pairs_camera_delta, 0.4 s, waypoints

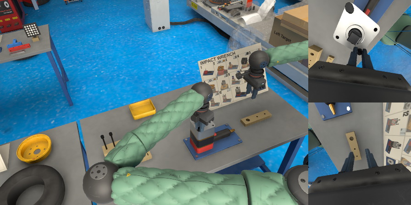R 503 -43 1274, 9 74 67, -35 -60 72, 34. L 207 115 1111, 9 73 67, 66 46 -59, 15. Camera 1035, -9 -74 -67

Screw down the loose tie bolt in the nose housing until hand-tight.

R: position x=+0 y=+0 z=+0 rotation rx=+0.4 ry=+0.1 rz=-0.1 | L: position x=-1 y=+0 z=+0 rotation rx=+4.5 ry=+37.7 rz=+34.9 grip=-8
